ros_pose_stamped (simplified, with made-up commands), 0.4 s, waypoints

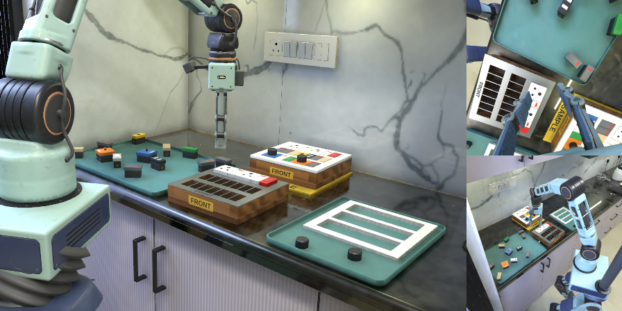R 434 -241 122, 0 -1 -100, 98 19 0, 56. Base. Camera -719 -489 421, 94 18 -28, 19 -98 3
pose: {position: {x: 0.4335, y: -0.2414, z: 0.1223}, orientation: {x: 0.637, y: 0.771, z: -0.002, w: 0.001}}
gripper: {position: 0.0562}
base: {forward: 0.0000, left: 0.0000, turn_left: 0.000}

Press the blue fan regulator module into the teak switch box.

pose: {position: {x: 0.4932, y: -0.1434, z: 0.1225}, orientation: {x: 0.403, y: 0.915, z: 0.000, w: 0.003}}
base: {forward: 0.0000, left: 0.0001, turn_left: 0.000}
